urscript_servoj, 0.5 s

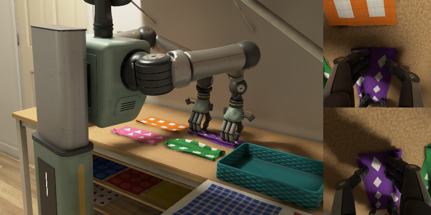R joints 99 18 -119 72 -69 17 -37, 619 -152 800, -3 0 -100, -100 -4 3, 39, tips 0 -29 145, 23 28 147, 0 28 147, -23 28 147. L joints 102 0 -125 66 -62 26 -19, 607 22 800, -3 0 -100, 100 4 -3, 39, tips 0 29 145, 23 -28 147, 0 -27 146, -23 -27 146. Torso joints 647. Base. Camera -648 -1022 1373, 66 69 -28, 73 -69 3
servoj([1.7362, 0.3116, -2.0765, 1.2601, -1.1977, 0.3040, -0.6471]) # right
rq_move(176) # right
set_thumb([0.000, -0.029, 0.145]) # right
set_index([0.023, 0.028, 0.147]) # right
set_middle([0.000, 0.028, 0.147]) # right
set_ring([-0.023, 0.028, 0.147]) # right
servoj([1.7738, -0.0031, -2.1833, 1.1544, -1.0879, 0.4471, -0.3367]) # left
rq_move(177) # left
set_thumb([0.000, 0.029, 0.145]) # left
set_index([0.023, -0.028, 0.147]) # left
set_middle([0.000, -0.027, 0.146]) # left
set_ring([-0.023, -0.027, 0.146]) # left
set_torso([0.647])
set_base([0.000, 0.000, 0.0000])

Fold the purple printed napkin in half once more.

servoj([1.7340, 0.3207, -2.0727, 1.2820, -1.1983, 0.2977, -0.6372]) # right
rq_move(202) # right
set_thumb([0.000, -0.027, 0.145]) # right
set_index([0.023, 0.019, 0.147]) # right
set_middle([0.000, 0.020, 0.147]) # right
set_ring([-0.023, 0.019, 0.147]) # right
servoj([1.7720, 0.0031, -2.1766, 1.1746, -1.0903, 0.4398, -0.3274]) # left
rq_move(198) # left
set_thumb([0.000, 0.025, 0.145]) # left
set_index([0.023, -0.024, 0.147]) # left
set_middle([0.000, -0.024, 0.146]) # left
set_ring([-0.023, -0.024, 0.146]) # left
set_base([0.000, 0.000, 0.0002])
